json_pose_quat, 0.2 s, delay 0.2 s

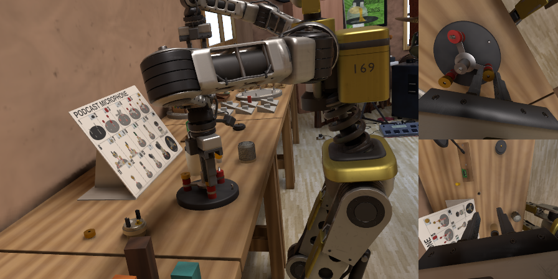R 441 -322 1147, 1 -5 -100, -99 -17 0, 37. L 308 159 889, -1 0 -100, -60 80 1, 24. Base. Camera 29 1023 1256, 28 -92 -28, -96 -26 -13
{"right": {"position": [0.441, -0.322, 1.147], "rotation": [0.017, 0.764, -0.645, 0.022], "gripper": 0.037}, "left": {"position": [0.308, 0.159, 0.889], "rotation": [0.003, 0.318, -0.948, -0.002], "gripper": 0.024}, "base": [0.000, 0.000, 0.000]}

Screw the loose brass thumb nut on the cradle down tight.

{"right": {"position": [0.441, -0.322, 1.146]}, "left": {"position": [0.310, 0.159, 0.889], "rotation": [0.001, -0.121, -0.993, -0.001], "gripper": 0.014}}
